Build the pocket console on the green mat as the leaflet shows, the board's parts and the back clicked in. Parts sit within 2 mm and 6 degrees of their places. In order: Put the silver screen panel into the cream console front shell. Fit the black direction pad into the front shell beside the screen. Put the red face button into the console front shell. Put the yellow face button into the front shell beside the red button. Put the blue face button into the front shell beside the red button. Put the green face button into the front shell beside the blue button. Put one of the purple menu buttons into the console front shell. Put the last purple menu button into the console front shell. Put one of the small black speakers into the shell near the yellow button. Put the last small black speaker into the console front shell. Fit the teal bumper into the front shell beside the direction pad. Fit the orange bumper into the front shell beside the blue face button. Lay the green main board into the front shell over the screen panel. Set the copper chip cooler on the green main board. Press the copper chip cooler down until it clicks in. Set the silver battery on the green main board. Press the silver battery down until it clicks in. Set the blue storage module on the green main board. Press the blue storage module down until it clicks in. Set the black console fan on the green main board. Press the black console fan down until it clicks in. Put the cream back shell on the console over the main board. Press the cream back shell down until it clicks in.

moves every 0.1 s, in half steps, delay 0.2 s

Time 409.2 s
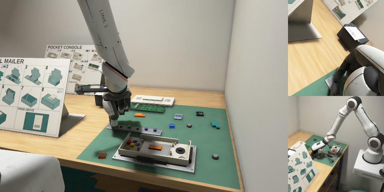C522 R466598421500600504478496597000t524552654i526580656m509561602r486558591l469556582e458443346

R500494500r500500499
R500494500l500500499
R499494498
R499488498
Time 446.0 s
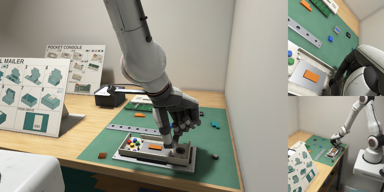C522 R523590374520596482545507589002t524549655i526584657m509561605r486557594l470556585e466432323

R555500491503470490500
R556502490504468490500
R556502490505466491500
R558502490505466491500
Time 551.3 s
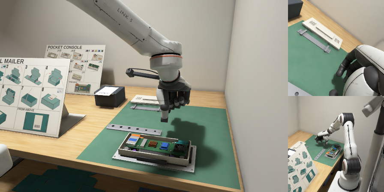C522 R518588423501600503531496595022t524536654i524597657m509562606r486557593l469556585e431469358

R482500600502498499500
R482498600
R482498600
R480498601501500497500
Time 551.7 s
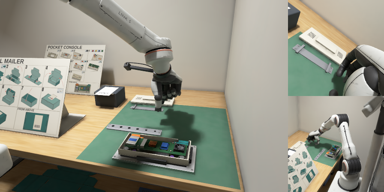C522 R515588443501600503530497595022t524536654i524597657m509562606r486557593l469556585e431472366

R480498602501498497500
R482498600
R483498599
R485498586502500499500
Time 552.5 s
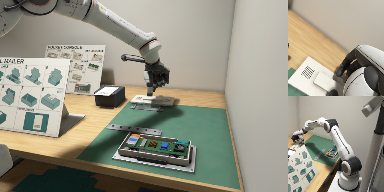C522 R507588483501600503529497596022t524536654i524597657m509562606r486557593l469556585e430485386

hold
hold
hold
R500496496
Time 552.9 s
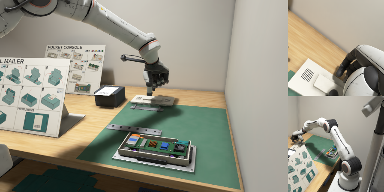C522 R507589484501600503529496596022t524536654i524597657m509562606r486557593l469556585e430486387

hold
hold
hold
R497516499
R497534497498498501500
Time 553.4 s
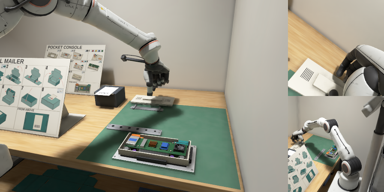C522 R508588483501600503529496596022t524536654i524597657m509562606r486557593l469556585e430485386

R497534497
R497520499
R499506498
R497502499
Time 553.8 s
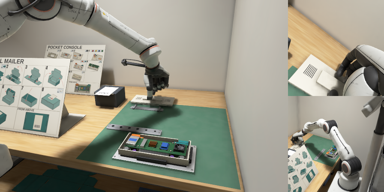C522 R507594483501600502528498596022t524536654i524597657m509562606r486557593l469556585e431488387

hold
hold
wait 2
Rt501507500i500495500
hold
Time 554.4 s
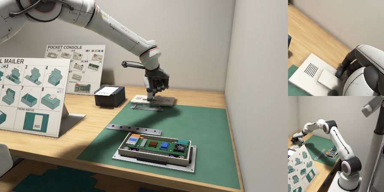C522 R507595483501600503528497596022t524536654i524597657m509562606r486557593l469556585e431489388

Ri501495500
Rt500500499i501498499
Rt500504498i501493497m500500496r500501497l501500497
Rt500509496i501490495m500499495r500500496l501501496
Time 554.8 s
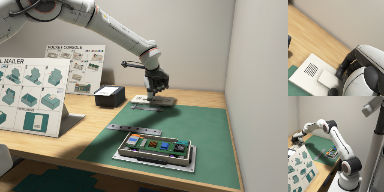C522 R507595483501600503528497596017t524540655i524595657m509562606r486557593l469556585e431489388

Rt501511496i502489495r500500496
R499496498i502488495m500500495r500500496l501501496
Rm500500495r500500496
R499494498m500500496r500501496l501501497
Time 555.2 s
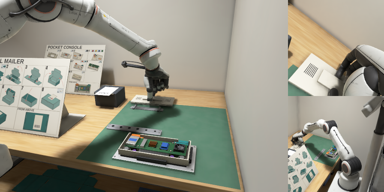C522 R507595483501600503528497596017t524539654i524594657m509561601r486557589l470557581e431489388

R497492499m500500496r500501496l500501497
R497490499t501512496m500500496r499501496l500501497
R497484499m500500496r499501496l500501497
R497474499m500501496l500501497
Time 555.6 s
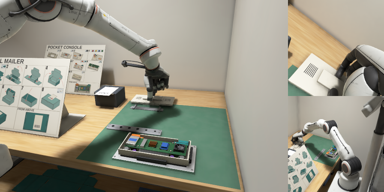C522 R508595483501600503528497596017t524539655i524594657m509561595r486558584l470558576e431489387

R499464487
R497454467m500502498r500502498l500500498
R497460439
R496474413
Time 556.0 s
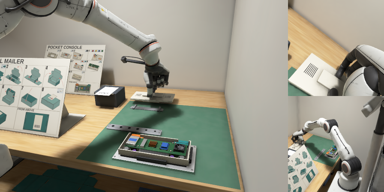C522 R508588480501600503528497596018t524539655i524594657m509563590r486559580l469559573e429483385

R494490399
R495494395
R495494395
R495496395
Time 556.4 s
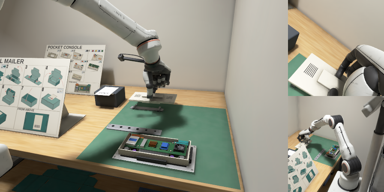C522 R507584459502600503528496596018t524539655i524594657m509564589r486560580l469559572e427472374

R495496395
R496496392
R496496392
R494496393496502501500
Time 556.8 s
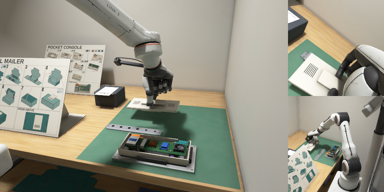C522 R507584439502600503528496596018t524539655i524594657m509564589r486560580l469559572e425466365

R494496393
R495496395
R495496395
R495496395
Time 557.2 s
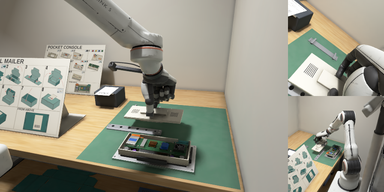C522 R506583413502600503529497596018t524539655i524594657m509564589r486560580l469559572e421459353

R495496396499500503500
R497498394
R497502405
R496510420
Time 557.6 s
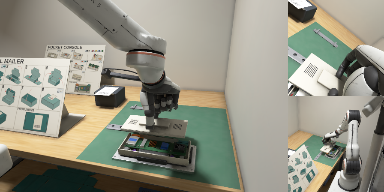C522 R506582393502600503529496596018t524539655i524594657m509564589r486560580l469559572e419457346

R496514448
R498514479
R497510497
hold
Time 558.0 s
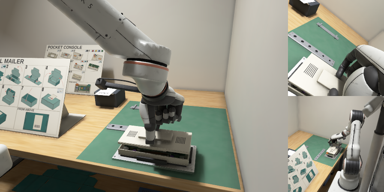C522 R505584378501600503529497596018t524539655i524594657m509564589r486560580l469559572e420457339

R498498501
hold
hold
hold
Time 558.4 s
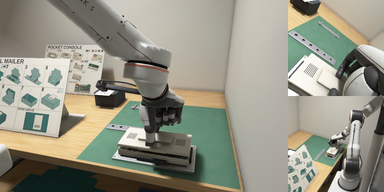C522 R505586378501600502529498596018t524539655i524594657m509564589r486560580l469559572e420457339

hold
R496498501
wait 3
R499502503498498501500
R499504503496498501500
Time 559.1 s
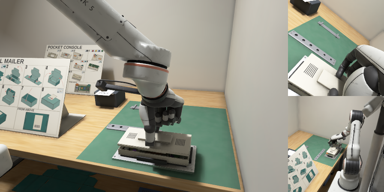C522 R505586378501600502529498596018t524539655i524594657m509564589r486560580l469559572e420457340

R499504503
R498504501498500501500
R498506501
R498506501
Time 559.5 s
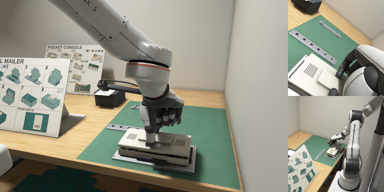C522 R505586379500600500528500596018t524539655i524594657m509564589r486560580l469559572e421458340

R498504501
hold
hold
R498500501
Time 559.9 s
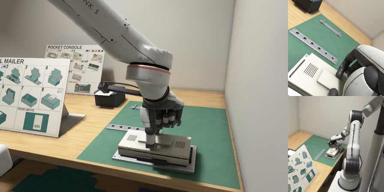C522 R505588379500600500528500596018t524539655i524593657m509564589r486560580l469559572e422458340

hold
hold
Rt500509496i501492497r500501500
Rt500503499i500497499
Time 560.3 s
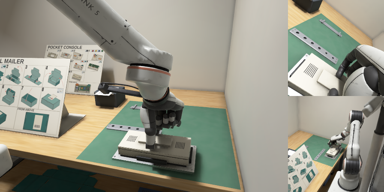C522 R505588379500600500528500596018t524539655i524593657m509564589r486560580l469559572e422458340

Rt500499500i500501500r500499500
Rt500498500r500499500
Ri500502500
Ri500502500m500499504r500499503l500499502
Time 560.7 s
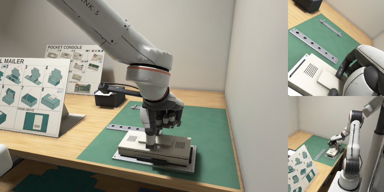C522 R505588379500600500528500596019t524539655i524594657m509564589r486560580l469559572e422458340

R497496499m500499508l501496504
R497490499m500499508r500498508l501498507
R499486503m500500509l501499504
R506490515502500499500m500499508l501500503
R511494528506500498500r499500503l500501504
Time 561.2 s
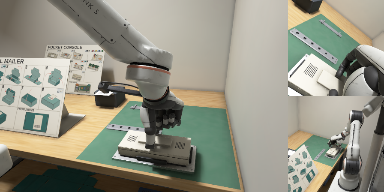C522 R505587379500600500528500596021t524537655i524596657m509562598r486558586l469556578e421458340

R512500530505500496500m500500503r499500503
R508506525505500496500r500500503l500500502
R503506514r500500503l501500502
R500506504r500500503l501499502
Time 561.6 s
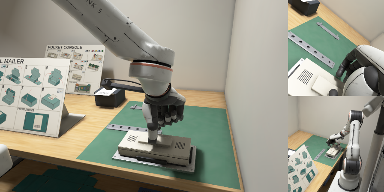C522 R508587384502600503528497596021t524537655i524596657m509562605r486557591l469557582e423459342

R497506499
R496510495
R496518495
R496528495t499499501
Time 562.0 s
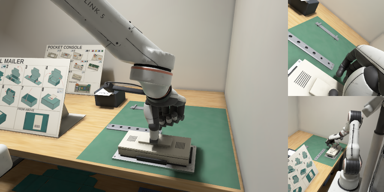C522 R508588385502600504528496596020t524537655i524596657m509562605r486557594l470556584e424459342

R495538498
R495544498
R496542500
R494536502t498495507
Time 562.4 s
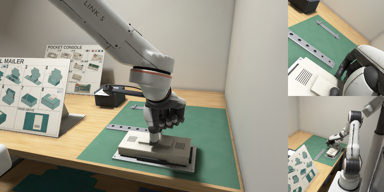C522 R508589384502600503529496596018t525540650i524596657m509562605r486557594l470556584e424460342

R496522506t498493509
R498508507t498493510
R498500507t499492510
R499496503t498492509
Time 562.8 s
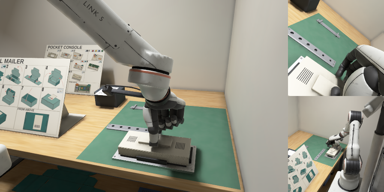C522 R508590384503600502529498596017t524541649i524596657m509562605r486557594l470556584e424460342

R498496501
R497494499
R497488499t499495502
R499482498
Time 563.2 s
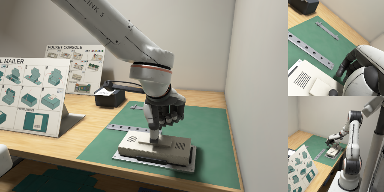C522 R508587386502600503528497596021t523537658i524596657m509562605r486557594l470556584e423459342

R499484498t501502497
Rt502504496
R498498501t501504496
hold
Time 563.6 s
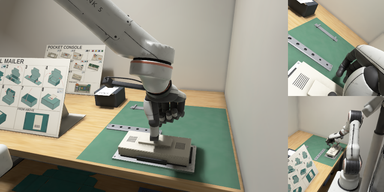C522 R508584385502600504528496596024t523534658i524596657m509562605r486557594l470556584e422458342

R497496499t499498499i499503500
R495478493t499496499i499504500
R493458483
R492436473
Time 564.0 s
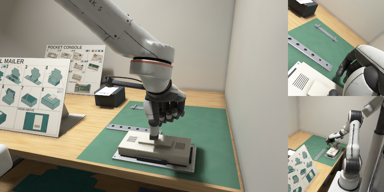C522 R508584385502600504528496596023t523535655i524598657m509562605r486557594l470556584e421457341

R489422468
R489416466
R489418468
R491428471
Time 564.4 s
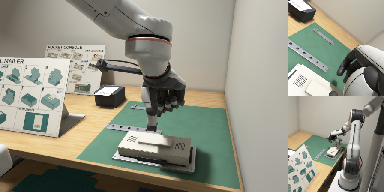C522 R507571380503600504528495596027t523533654i523600657m509562605r486557594l470556584e414453339

R491446478
R495470487
R499490496
hold
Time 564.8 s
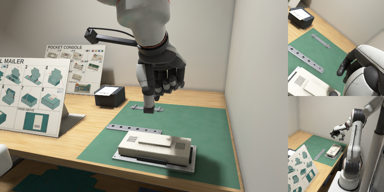C522 R504555373503600504528495596027t523533654i523600657m509562605r486557594l470556584e405449337

hold
hold
hold
hold
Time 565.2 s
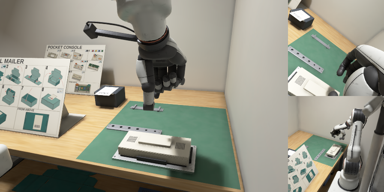C522 R505555373502600504528496596027t523533654i523600657m509562605r486557594l470556584e405449337

hold
hold
hold
hold
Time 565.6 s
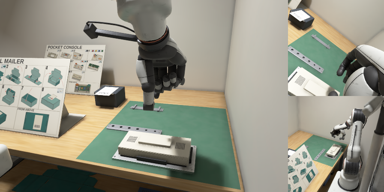C522 R505555373502600504528496596027t523533654i523600657m509562605r486557594l470556584e405449337

hold
hold
hold
hold
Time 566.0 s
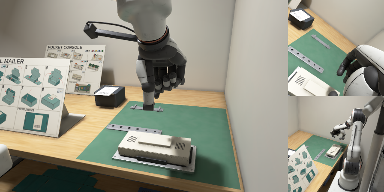C522 R505555373502600504528496596027t523533654i523600657m509562605r486557594l470556584e405449337

done
